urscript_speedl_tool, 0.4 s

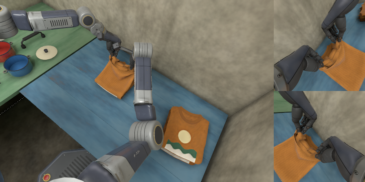R 39 615 540, -15 99 -3, 17 6 98, 1, tips 15 37 125, 21 53 126, 3 52 126, -13 48 121, -27 49 110. L -59 614 613, 2 99 -15, -90 -5 -43, 0, tips 16 -39 125, 22 -52 126, 5 -50 125, -12 -47 122, -28 -49 109. Base. Camera 1531, 9 84 53, 99 -11 0

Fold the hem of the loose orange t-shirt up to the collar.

speedl(in_tool([-0.040, 0.063, 0.081, 0.06, 0.05, 0.00]), a=5) # right
rq_move(255) # right
set_thumb([0.000, 0.000, 0.000]) # right
set_index([0.000, 0.000, 0.000]) # right
set_middle([0.000, 0.000, 0.000]) # right
set_ring([0.000, 0.000, 0.000]) # right
set_little([0.000, 0.000, 0.000]) # right
speedl(in_tool([-0.044, -0.060, 0.082, -0.08, 0.03, -0.02]), a=5) # left
rq_move(255) # left
set_thumb([0.000, 0.000, 0.000]) # left
set_index([0.000, 0.000, 0.000]) # left
set_middle([0.000, 0.000, 0.000]) # left
set_ring([0.000, 0.000, 0.000]) # left
set_little([0.000, 0.000, 0.000]) # left
set_base([0.000, 0.000, 0.000])
